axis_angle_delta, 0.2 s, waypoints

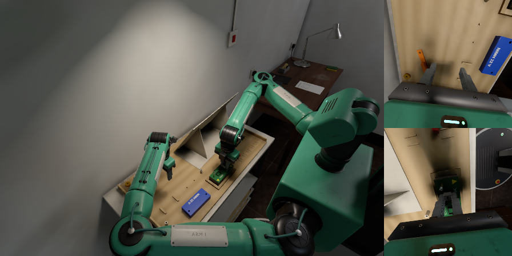R 412 -38 78, 1 0 -100, -100 4 -1, 17. L 587 211 127, 1 0 -100, -100 5 0, 57. Camera 137 567 882, 47 -59 -65, -79 -62 -1

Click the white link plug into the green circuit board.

right position: 0.3 0.2 -0.3; rotation: 0.93 -0.34 0.12 0.3; gripper: 0.0
left position: 0.0 0.0 0.0
